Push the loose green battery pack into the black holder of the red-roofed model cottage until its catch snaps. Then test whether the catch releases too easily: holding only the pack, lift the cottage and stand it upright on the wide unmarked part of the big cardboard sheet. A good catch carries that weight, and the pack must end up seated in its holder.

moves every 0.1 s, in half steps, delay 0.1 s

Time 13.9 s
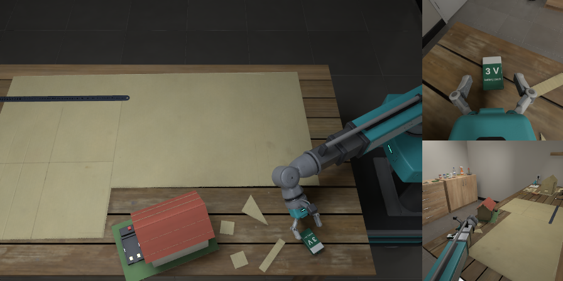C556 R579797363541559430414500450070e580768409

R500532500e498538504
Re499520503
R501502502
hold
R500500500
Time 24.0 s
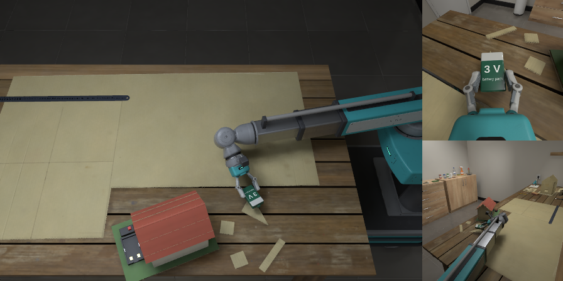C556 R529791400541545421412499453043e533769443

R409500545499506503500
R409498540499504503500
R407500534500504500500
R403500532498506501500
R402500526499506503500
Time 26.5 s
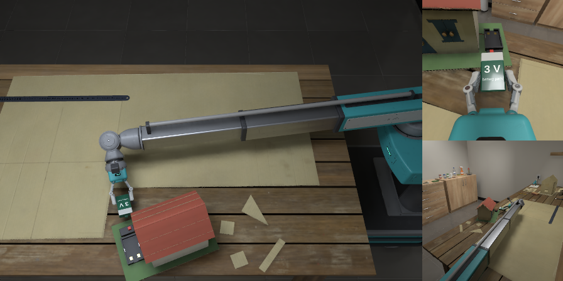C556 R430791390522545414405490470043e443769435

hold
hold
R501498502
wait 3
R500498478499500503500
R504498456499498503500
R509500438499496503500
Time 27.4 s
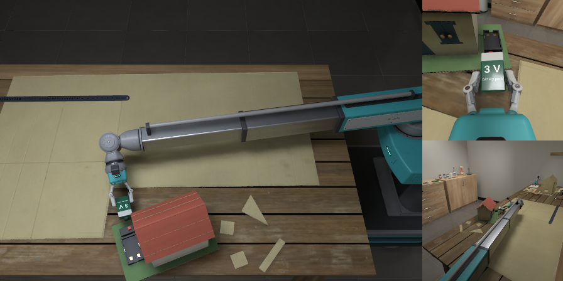C556 R430791385522545414405488470043e444769431

R511500432499496503500
R515500427499496503500
R518500427499496503500
R518500434499496503500
R518500442501496502500
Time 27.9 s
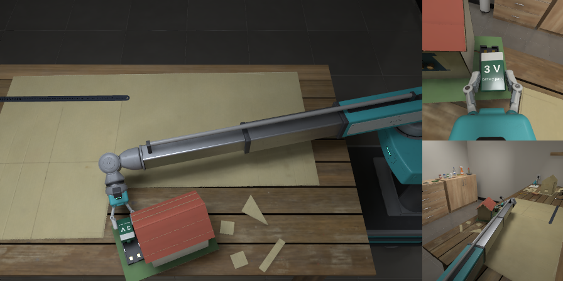C556 R435791366525546415407486466043e446769413

R516502455
R512504465503498501500
R510504479504498502500
R507504488
hold
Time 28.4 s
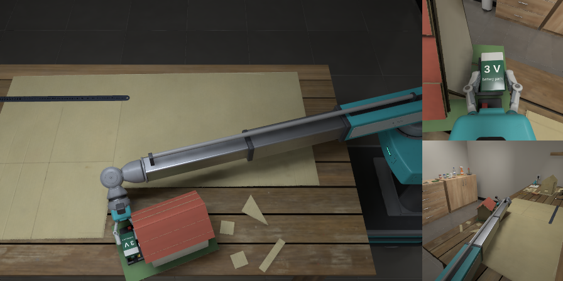C556 R438793358526548416408486464043e449769405

hold
R500498500
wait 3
R502504499503500501500
R503508498506500501500
R504508499507500503500
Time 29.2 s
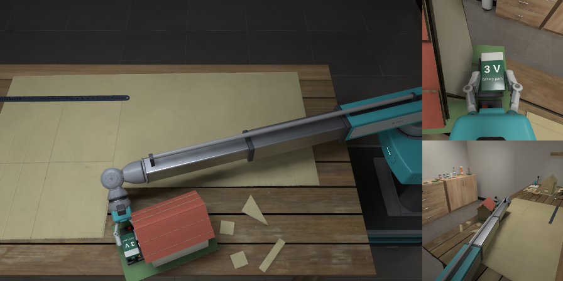C556 R438793357525549417408486464043e449769404

R503508501507502503500
hold
R502502499502500499500
R503500501503500498500
R504500502
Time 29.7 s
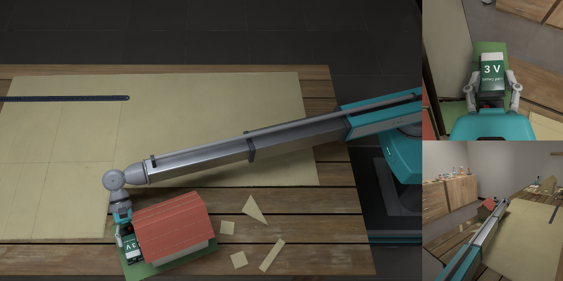C556 R438795357525553419408487464043e450769403

R507500503501500497500
R507500503
hold
R504498502501500497500
hold
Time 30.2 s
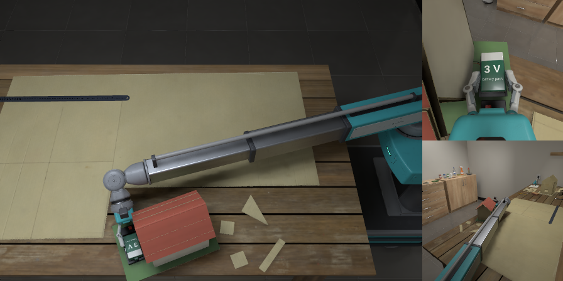C556 R439795357525553419408489464043e451769403

hold
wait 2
R503500501502500499500
R504502502504500495500
R503502501505500494500
R501502502504500495500
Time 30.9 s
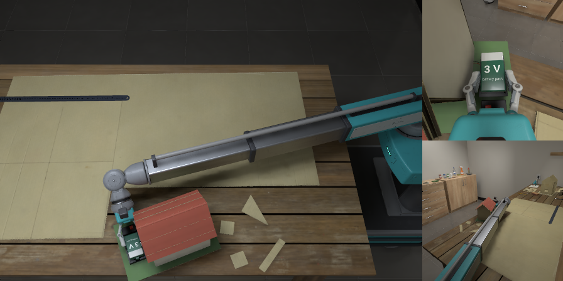C556 R440795358527554420407493464043e451769403

R501504502505500494500
R501504502505500494500
R500504500505498497500
R500502500505498497500
R500502500
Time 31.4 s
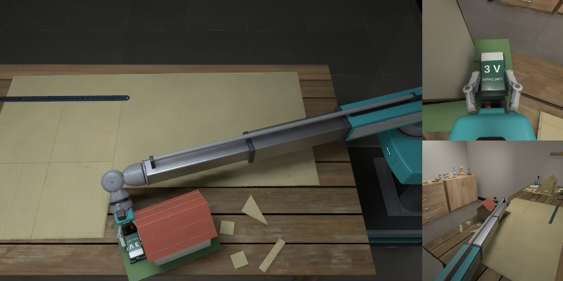C556 R440796358530555423407499463043e449769402

hold
hold
R500504500
R500512500e502510499
R500516500e502514499
R500514500
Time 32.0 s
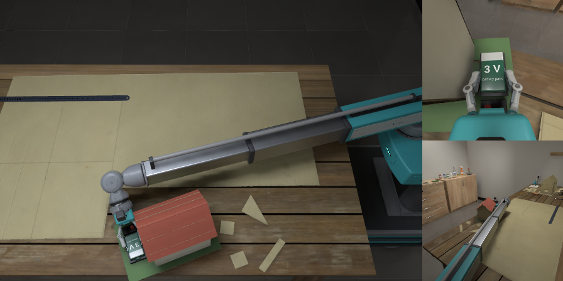C556 R440797358531556423407500463043e449770402

hold
hold
R500508500503500501500
R500500500e504492499
R500486500e504478499
R501466502e503464501
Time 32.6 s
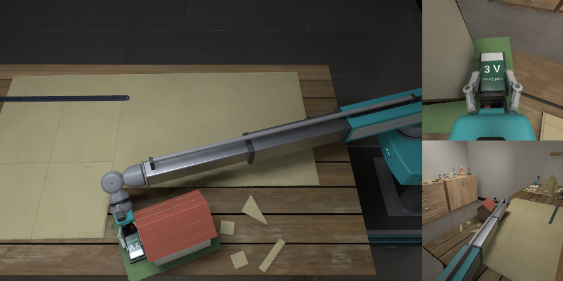C556 R440797358531556423407500463043e449771402

R503448501e501456502
R500442500e498454504
R500444500e498456504
R501444502e498456504
R500450500e498458501
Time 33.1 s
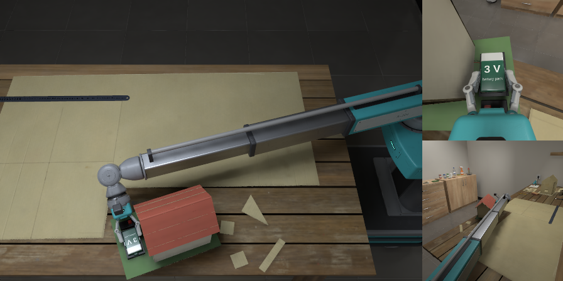C556 R440785358530555422407499463043e449759402

R500462500504500499500e501458497
R502480499e501476497
hold
hold
hold
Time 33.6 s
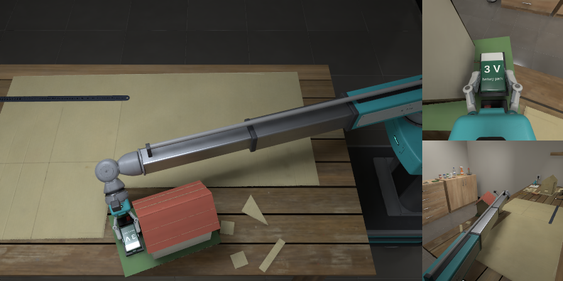C556 R440779358530556423407500463043e449751402

hold
R501498504
R504498517501504497500
R508496533501506497500
R515496550499508498500
R518498565500510500500
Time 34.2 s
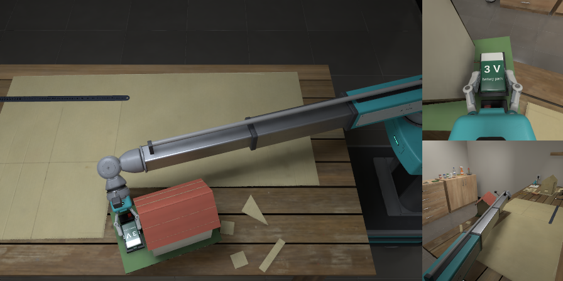C556 R441779363528556422406500466043e452751409

R523498584500512500500
R527498596501514497500
R527498600501516497500
R526498598500516500500
R526498598500516500500
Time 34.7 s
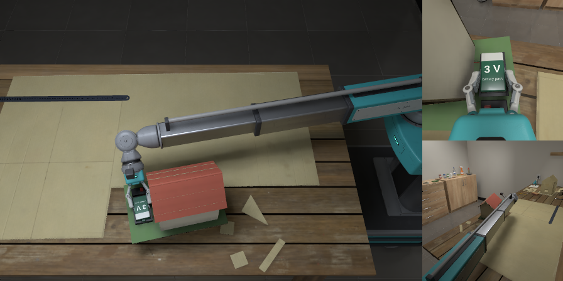C556 R448779388517556419402500479043e465751434

R529498599502516499500
R527498600501516497500
R526498598499516498500
R526500598499516498500
R528500597500514500500
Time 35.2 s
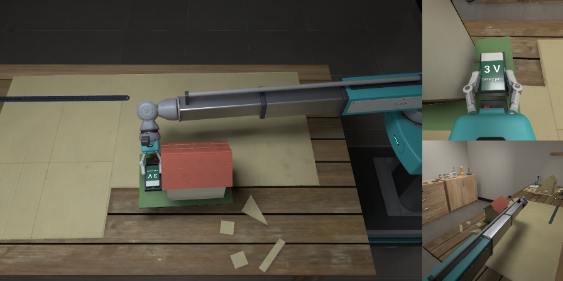C556 R455778415504556417400500495043e479751459

R527498600502514499500
R527498600501516497500
R526498598499516498500
R526500598500516500500
R526500598500516500500
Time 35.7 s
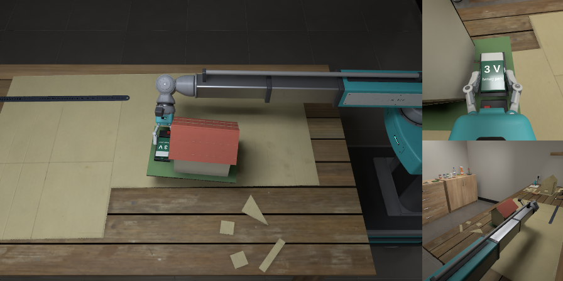C556 R463778443492556418400500510043e493751484

R529500599499516498500
R527500600499516498500
R526498598499516498500
R527498596499516498500
R525500594502514499500
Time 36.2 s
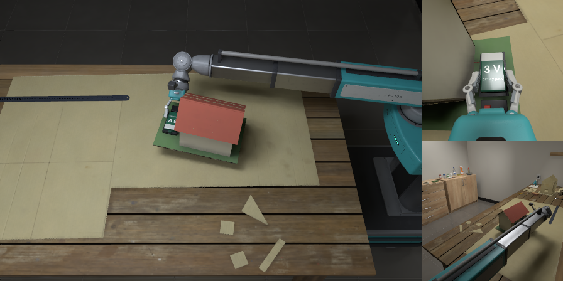C556 R470778471479556419403500525043e506751507

R522500582502512499500
R518498565499510498500
R513498547499508498500
R509498535500506500500
R506498515
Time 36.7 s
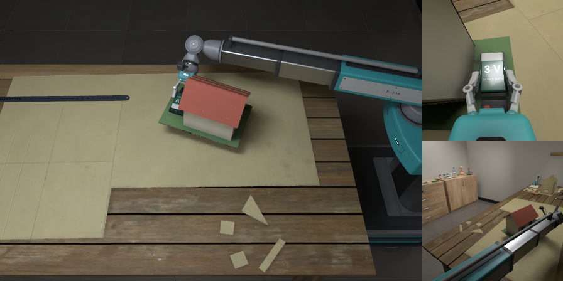C556 R475778489471556422406500535043e513751521

R502498503
hold
hold
R501500502499500498500
R501508502e501510502
R500524500e500526500
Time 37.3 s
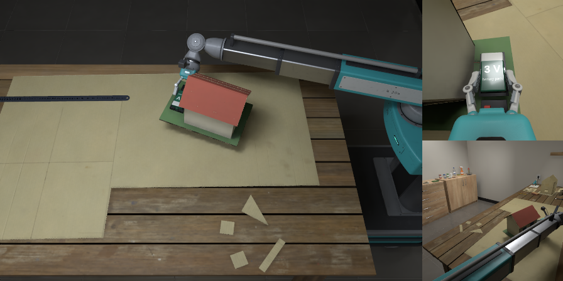C556 R476779491471556422406500535043e513752521

R500540500e500538500
R500550500e501544497
R500554500e501544497
R500552500e501542497
R503548501e502542499
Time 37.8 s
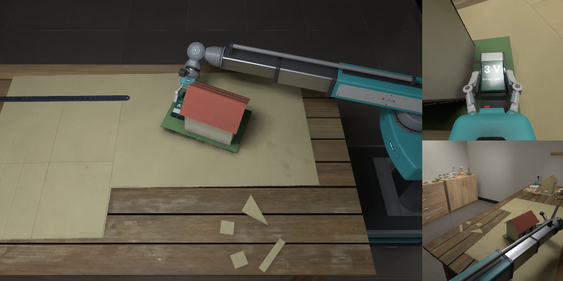C556 R475792490471557423406500535043e513764521

R503538501e502542503
R500520500e502528503
hold
hold
R500502500502500499512
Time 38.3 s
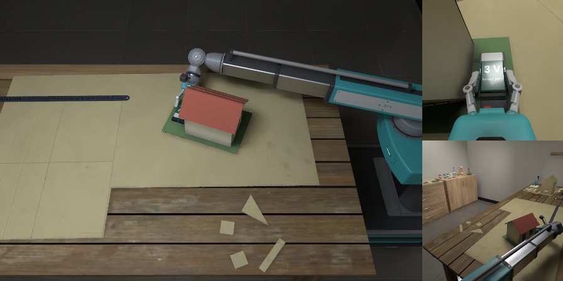C556 R476797490471555422406500535043e513770521

hold
R500502500500500500500
R500500500
hold
hold
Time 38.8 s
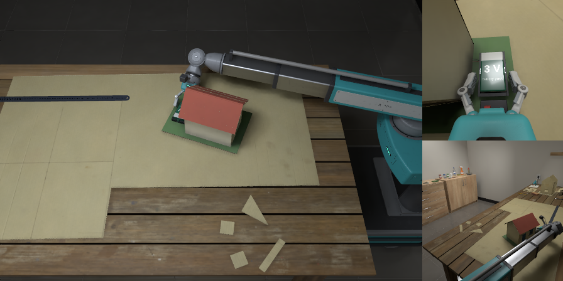C556 R476797490471556422406500535055e513770521

R501496504498500501500
R503488515492500503500
R505480525487500506500
R504478531486500507500
R495480532488500503515
R478488535491500501500
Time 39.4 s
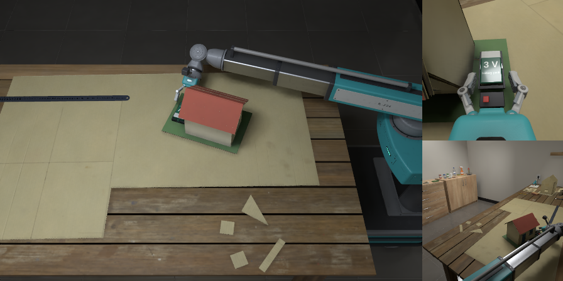C556 R476793495469548418406499535055e515770527

R462496536
R456500535
R456500535
R455500538
R459500533
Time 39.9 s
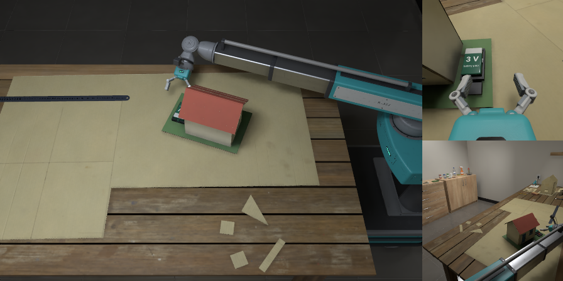C556 R466792506469545417406500535070e502770539

R478500517
hold
hold
R500500500
hold
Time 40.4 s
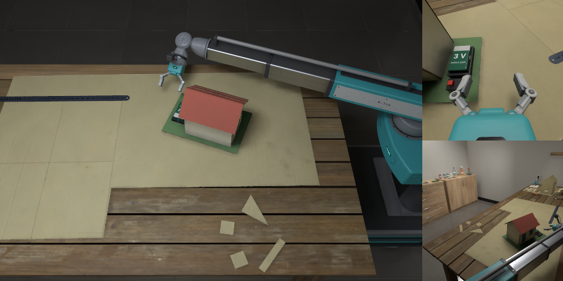C556 R461792510469545417406500535070e500770541

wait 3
R500498500
R500488500e500488500
R500472500e500472500
R500456500e500462500
R500446500e501456502
R500444500e501456502
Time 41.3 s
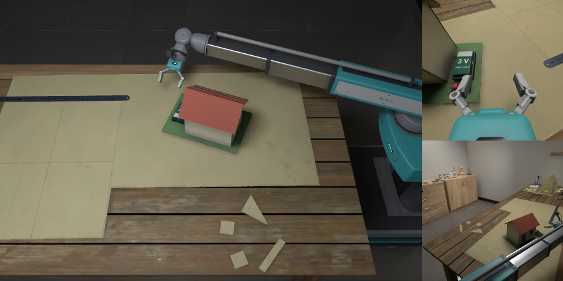C556 R461783510468544416406500535070e500762542

R500448500e501458502
R500450500e500458500
R500456500504500499500e502458499
R500470500e501464497
hold
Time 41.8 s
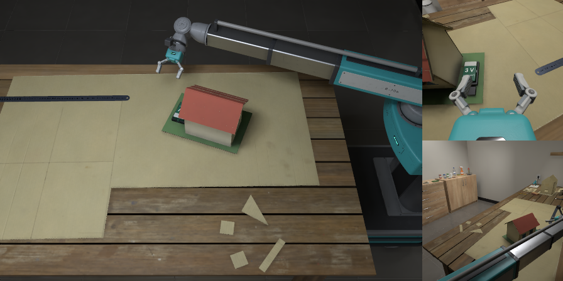C556 R461772510468545416406500535070e500752542

hold
hold
hold
hold
hold
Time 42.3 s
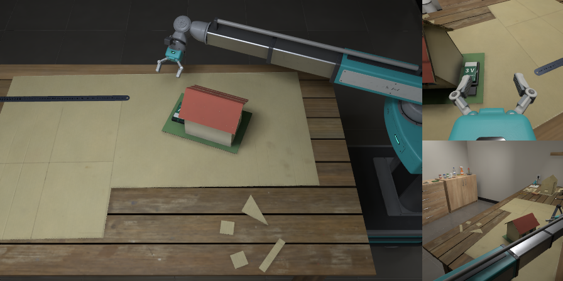C556 R461772510468545417406500535070e499750541

hold
hold
hold
hold
hold
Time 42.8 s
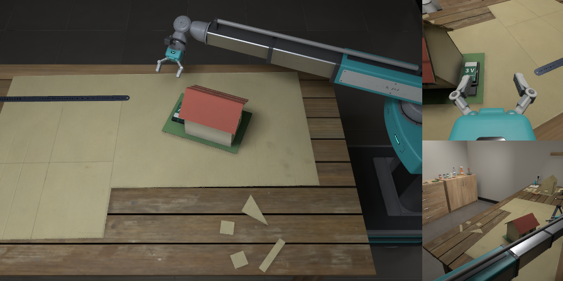C556 R461772510468545417406500535070e499750541

done
